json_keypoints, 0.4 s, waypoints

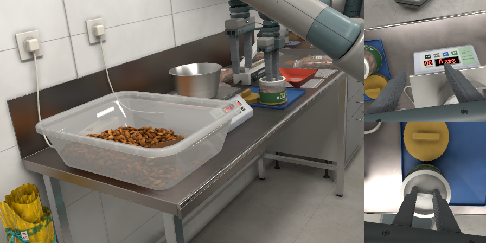R 641 1 99, 0 0 -100, 16 -99 0, 31. L 590 211 197, 0 0 -100, -29 96 0, 79. Base. Camera -396 1210 508, 76 -56 -33, -61 -78 -10
{"right": {"points": [641.4, 0.6, 219.2, 637.3, 25.9, 99.3, 645.2, -24.4, 99.2]}, "left": {"points": [589.6, 211.1, 316.6, 576.0, 258.5, 196.7, 604.1, 164.0, 196.6]}, "base": [0.0, 0.0, 0.000]}

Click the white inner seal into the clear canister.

{"right": {"points": [639.8, 0.7, 211.0, 639.0, 11.3, 91.0, 642.2, -8.9, 90.9]}, "left": {"points": [589.6, 210.5, 316.4, 576.0, 258.0, 196.5, 604.1, 163.5, 196.4]}, "base": [-0.2, 0.0, 0.000]}
